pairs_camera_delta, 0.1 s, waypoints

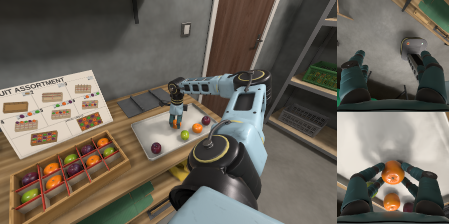R 42 59 770, 0 79 61, 22 -60 77, 31, tips 19 -23 130, 19 24 130, -19 26 131, -19 -26 131. L -417 389 -80, 0 79 61, 46 -54 70, 112, tips 19 66 131, 19 -66 131, -19 -66 131, -19 66 131. Base. Head -62 38. Camera 555, 0 -79 -61

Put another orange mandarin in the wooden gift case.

R: position x=-1 y=-32 z=-26 rotation rx=+0.3 ry=-0.4 rz=-0.2 grip=-14 thumb thumb_x=+0 thumb_y=+6 thumb_z=-2 index index_x=+0 index_y=-11 index_z=-3 middle middle_x=+0 middle_y=-13 middle_z=-4 ring ring_x=+0 ring_y=+13 ring_z=-3 | L: position x=+0 y=+1 z=-1 rotation rx=+0.1 ry=+0.0 rz=+0.0 | base forward=+0 left=+0 turn_left=+0.0 | head pan=+0.1 tilt=+0.0
